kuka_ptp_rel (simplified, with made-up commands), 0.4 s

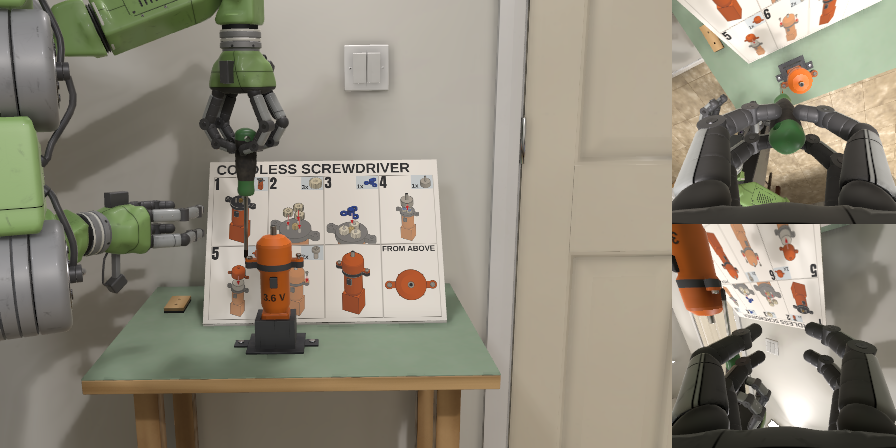R joints -57 -23 1 112 76 67 159, 447 -21 204, 100 0 -6, 0 100 0, 47, tips 18 -32 147, 18 32 147, -18 32 147, -18 -32 147. L joints -37 21 78 12 123 144 -98, 496 -115 307, 0 1 -100, 20 -98 0, 10, tips 18 16 131, 18 -10 132, -18 -12 131, -18 10 133. Torso joints 755. Base. Camera -253 -808 418, 80 56 -21, 57 -82 -1

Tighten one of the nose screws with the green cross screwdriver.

R: PTP_REL {A1 0.02, A2 0.07, A3 -0.10, A4 -0.19, A5 -0.13, A6 -0.04, A7 0.28}
L: PTP_REL {A1 0.30, A2 -1.56, A3 1.34, A4 0.40, A5 0.10, A6 0.45, A7 -45.48}
L: GRIP(0.0)
SET_torso({t1 1.2})
